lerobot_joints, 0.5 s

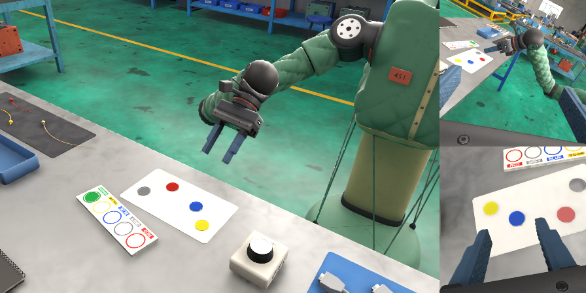R joints 43 43 -27 123 -148 96 44, 797 -309 118, 75 -7 -66, -9 -100 0, 50. L joints 33 28 2 132 -84 73 -1, 609 164 284, 26 -96 -7, -94 -27 21, 110. Torso joints 505. Camera 1366 61 588, -70 -45 -55, -56 83 4
{"right_j1.pos": 43.5, "right_j2.pos": 43.4, "right_j3.pos": -26.8, "right_j4.pos": 122.6, "right_j5.pos": -148.3, "right_j6.pos": 96.0, "right_j7.pos": 43.6, "right_grip.pos": 45, "left_j1.pos": 33.3, "left_j2.pos": 28.0, "left_j3.pos": 1.6, "left_j4.pos": 131.6, "left_j5.pos": -83.9, "left_j6.pos": 72.7, "left_j7.pos": -1.2, "left_grip.pos": 100, "t1.pos": 505.2}

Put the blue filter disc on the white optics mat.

{"done": true}
